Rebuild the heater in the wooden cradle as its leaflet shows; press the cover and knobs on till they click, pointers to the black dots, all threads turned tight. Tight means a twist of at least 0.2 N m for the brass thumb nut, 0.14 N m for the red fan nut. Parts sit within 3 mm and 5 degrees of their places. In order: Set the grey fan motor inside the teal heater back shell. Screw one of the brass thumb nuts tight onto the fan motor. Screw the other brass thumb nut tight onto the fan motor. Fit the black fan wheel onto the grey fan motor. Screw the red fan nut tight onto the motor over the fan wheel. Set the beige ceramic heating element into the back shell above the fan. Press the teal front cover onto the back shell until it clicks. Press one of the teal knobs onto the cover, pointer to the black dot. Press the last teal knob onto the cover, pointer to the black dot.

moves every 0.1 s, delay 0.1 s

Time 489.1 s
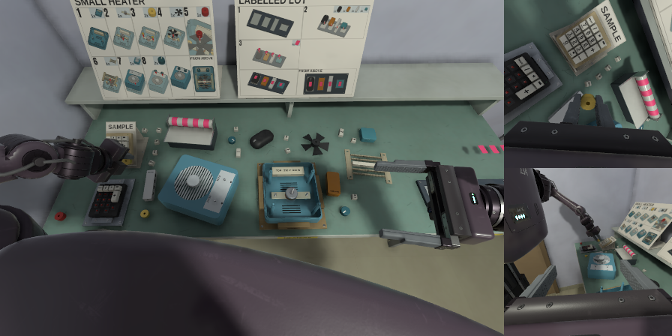C561 R554587285404521519519495598110e622569192 L407645340497583555554455571024e372544250

L558497504514482485500
L553499498505483486500
L549501494496485486500
L545501493492486487500
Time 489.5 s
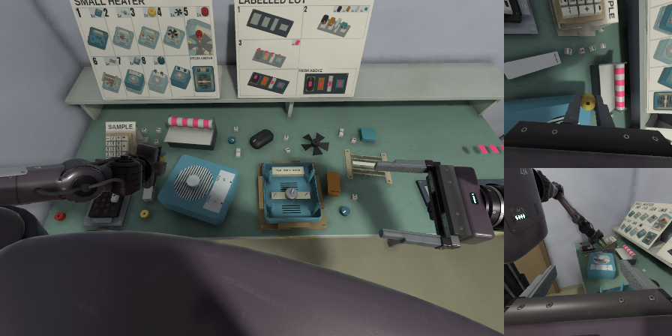C561 R554587285404521519519495598110e622569192 L433645341496574568521434572024e374550265

L540500492491487489500
L537500491491487491500
L537501490490487491500
L539501490490485491500
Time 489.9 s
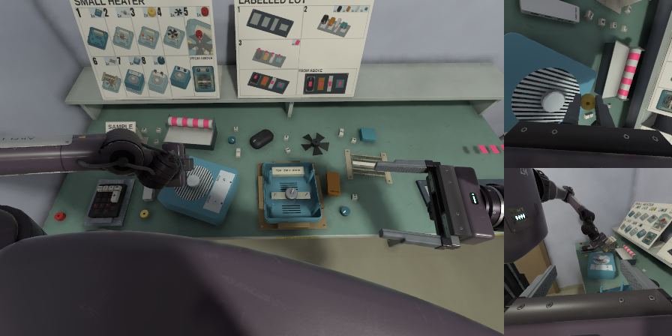C561 R554587285404521519519495598110e622569191 L454646338498583556491444582024e385558290

L541501489489483491500
L547501486488482491500e555507552
L553501484486479490500e564492550
L557501485485477491500e567481544
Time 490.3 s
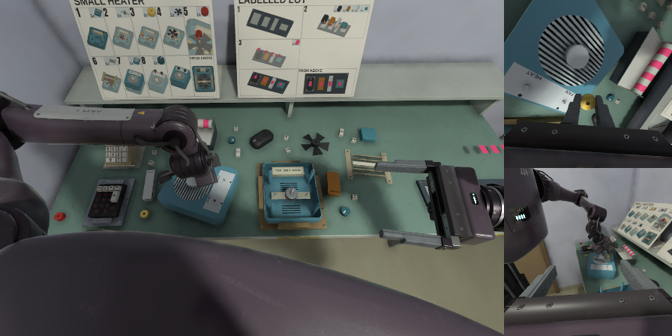C561 R554586285404521519519496598110e622570191 L474646332499591541462461584024e408560312

L558500484485476492500e568474534
L557500483486476493500e567474523
L557501483486476494500e562483514
L555507484486476495500e553502507
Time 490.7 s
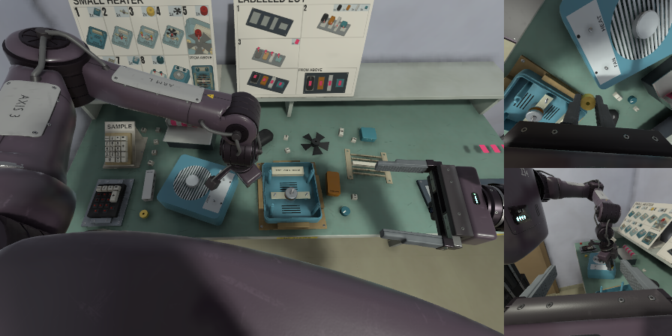C561 R553586285404521519519496598110e621570191 L496646327498597522434482573024e430552322

L552516485486476496500e546520501
Re501499502 L538522489489481497500e533523499
L518524494494490498500e518520497
L504520497498496499500e507514498
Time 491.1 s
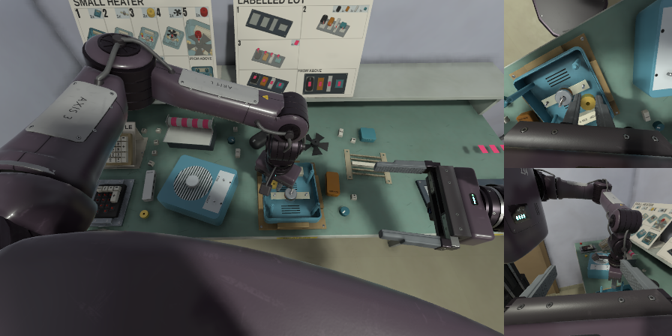C561 R553587285404521519519496598110e620570191 L519654321499600501412499547024e451559324

L499511499e503506499
L499505500
L499501500
hold
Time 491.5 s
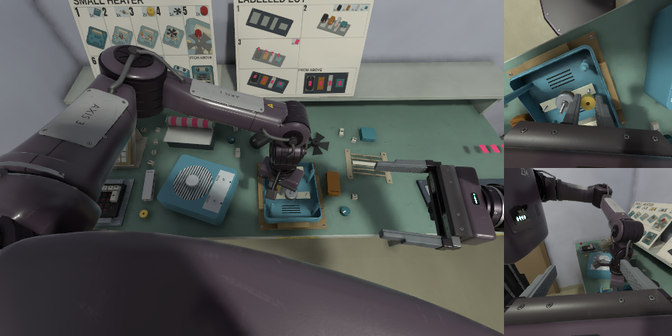C561 R553586284404521519519495598110e621570191 L520659320500600500411500545024e452561323

hold
hold
hold
L498499499
L497499499
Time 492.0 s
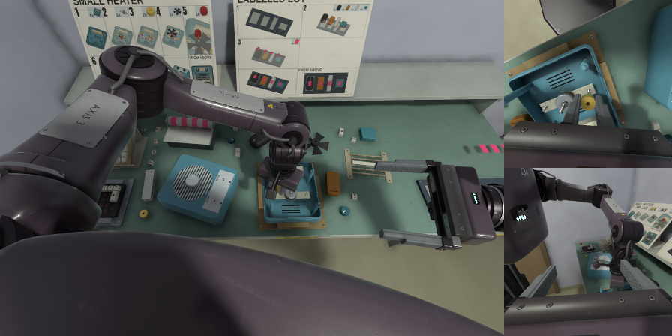C561 R553586285404521519519495598110e621570191 L519659320499600500411499545024e452561323

L497499500
hold
hold
L498504499
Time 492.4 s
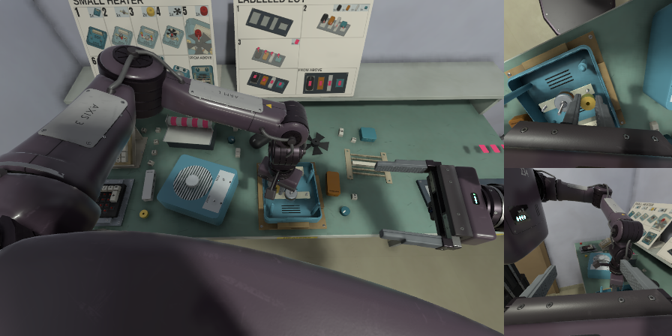C561 R553586285404521519519495598110e621570191 L519659321499600500411499545024e452561323

L498508498500500499500
L499510498
L499509499
L499507499
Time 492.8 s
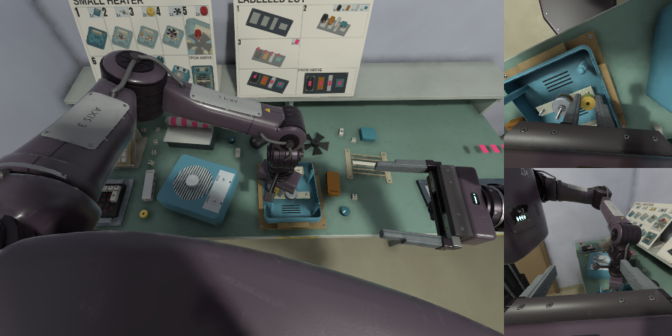C561 R553586285404521519519495598110e621570191 L519663320500600500411500545024e451563323

L499504499
L499503499
L499503499
L499502499
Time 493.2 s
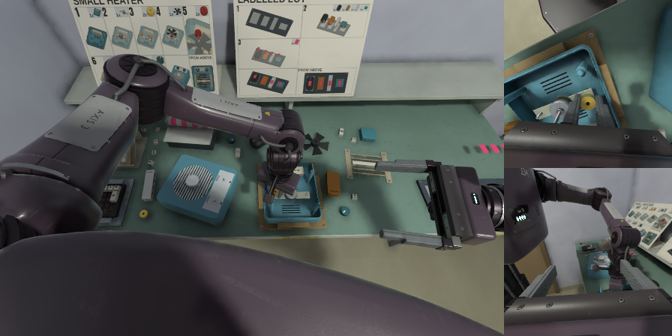C561 R553586285404521519519495598110e621570191 L519665320500600500411500545024e452564323

hold
hold
L499503500
L499506500500504500500
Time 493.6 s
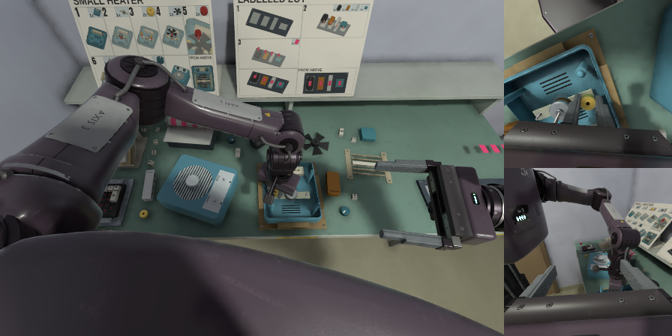C561 R553586285404521519519495598110e621570191 L519666320500600500411500545024e452565323

L499505499500525500500
L499501499500547499500e508486502
L499501499500557499500
L499501499500559500500e513483501
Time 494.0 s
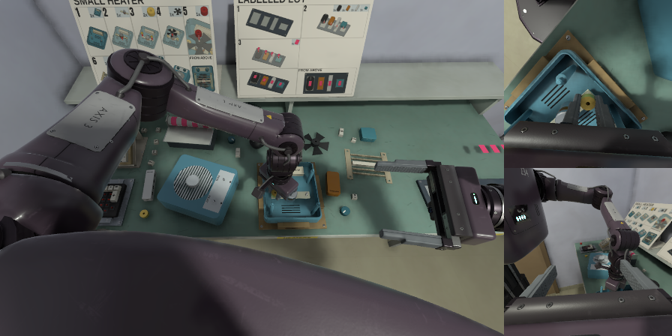C561 R553587285404521519519495598110e621570191 L519667321500600500442500581024e454562323

L499501499500559500500
L499501499500559499500e513481500
L499501499500559500500
L499501499501559500500
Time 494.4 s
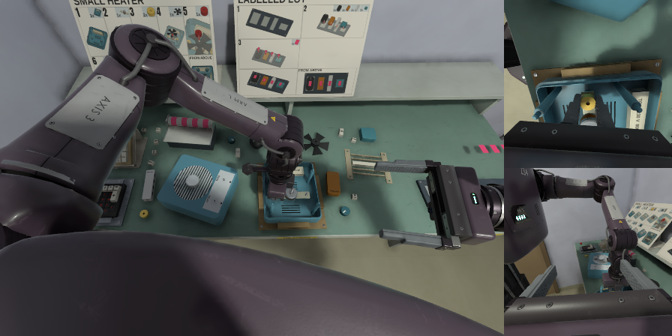C561 R553587285404521519519495598110e621570191 L519667321500600500537500593024e460552323

L499501499500559499500e516483496
L499501499500559500500e513487497
L499501499501559500500e507497498
L499501499500559499500e503500499
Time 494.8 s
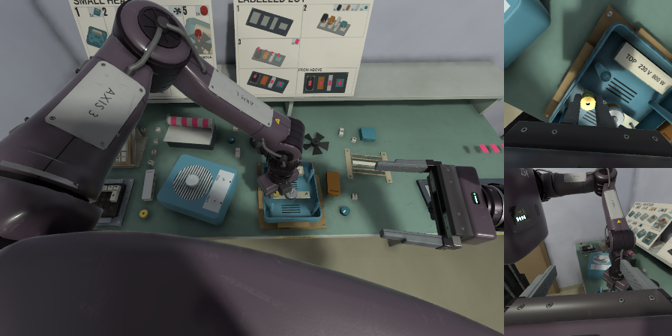C561 R553586285404521519519495598110e621570191 L519667321500600500592500539024e464546323

L499501499500559499500e503501499
L499501499500559499500e503502499
L499501499500559499500e500503500
L499501499500560499500e500503500
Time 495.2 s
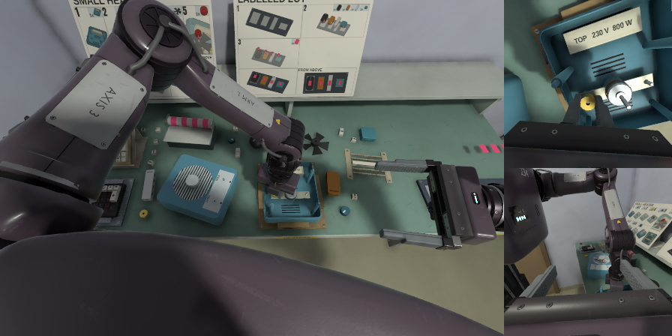C561 R553586285404521519519495598110e621570191 L519667321500600500588500453024e465546322

L499501499500559499500e503501499
L499501499500559499500e503501499
L499501499500559499500e500503500
L499501499500559499500e500503500
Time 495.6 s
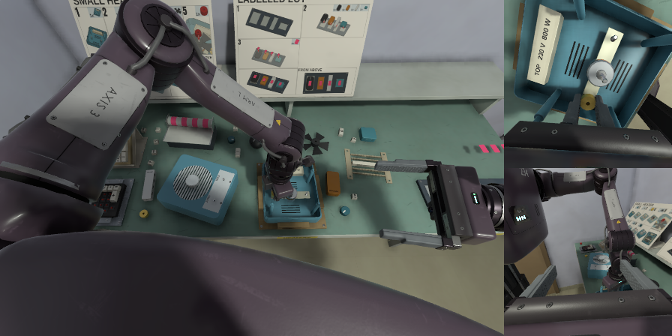C561 R553586285404521519519495598110e621570191 L519667321500600500506500400024e465545322

L499501499500559499500e500503500
L499502499500559500511e501503500
L499502499500559500500e504500499
L499502499500555499500
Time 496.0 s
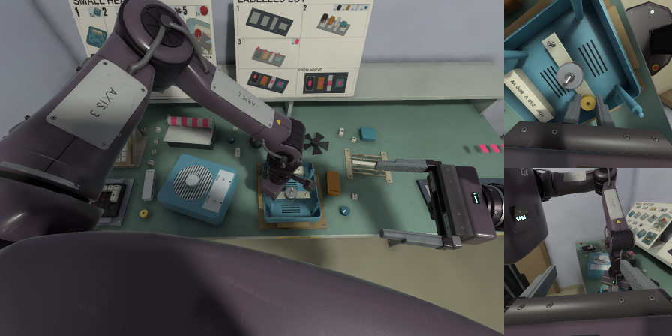C561 R553586285404521519519495598110e621570191 L519667321500600500434500425024e465545322

L499501499500534499500
L499499499500511500500
hold
L498499498500500500500
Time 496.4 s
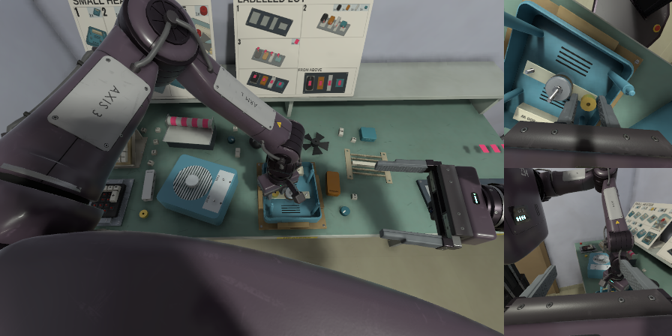C561 R553586285404521519519495598110e621570191 L519668320500600500409500458035e467543321

hold
hold
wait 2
L499500499500475500500e484520506
L499499499500450500500
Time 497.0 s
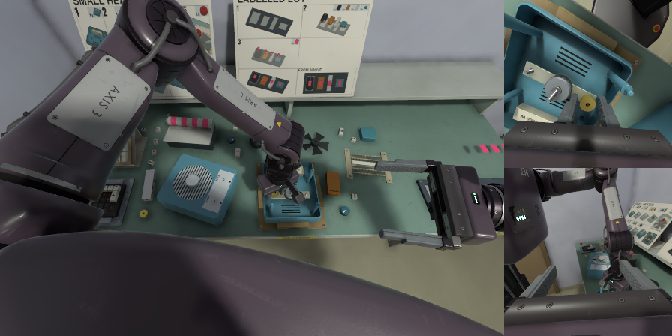C561 R553586285404521519519495598110e621570191 L519668320500600500411500454035e464546322

L497500501500442500500
L499499501500442500500
L500499499500442500500
L500499499500442500500
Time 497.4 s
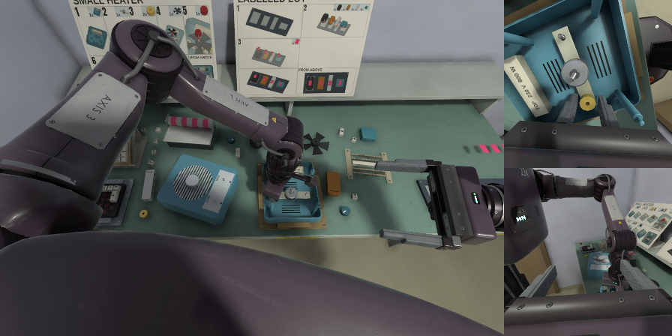C561 R553586285404521519519495598110e621570191 L519667320500600500469500405035e459554323

L499500499500441500500
L498500499500441500500
L498500500500442500500
L499500500500442500500e497512498
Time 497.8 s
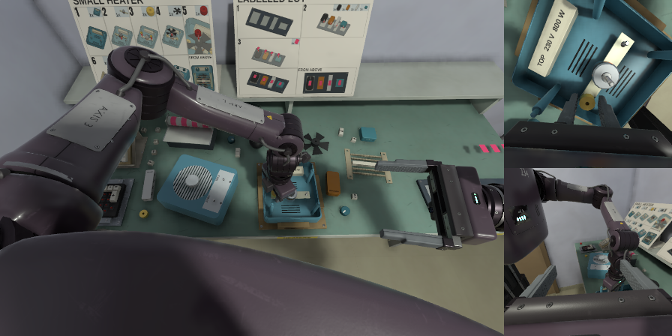C561 R553586285404521519519495598110e621570191 L519667320500600500555499416035e454562323

L499499499500441500500
L500499499500441500500
L499500499500442501500e498514496
L499500499500442501500
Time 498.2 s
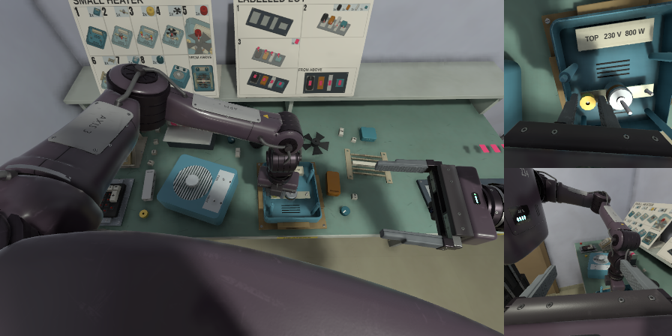C561 R553586285404521519519495598110e621570191 L519667320501600500600499491035e451569322

L499499499500441500500e498511497
L498500499500441500500e499504499
L499499499500442500500e501500500
L500499499500442500500e502499500
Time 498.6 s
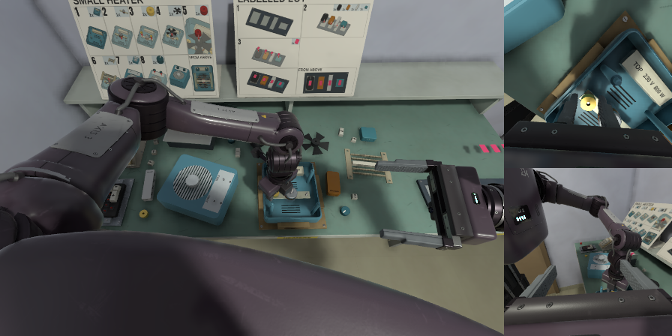C561 R553586285404521519519495598110e621570191 L519668320500600500561500579035e450573321

L500499499500441500500e501500500
L499499499500441500500e501499500
L499500499500441500500e501499500
L499500500500442500492e501500500
